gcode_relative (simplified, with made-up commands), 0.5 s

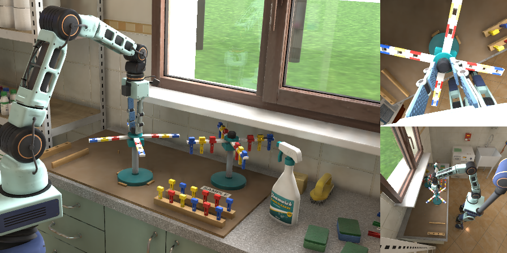R 491 127 1127, 0 1 -100, 6 -100 -1, 33. Base. Camera -347 -1251 1695, 59 74 -33, 79 -61 4

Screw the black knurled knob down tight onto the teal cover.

G91 G1 X0.1 Y0.5 Z0.0 A-0.2 B0.4 C-13.0 S0.1
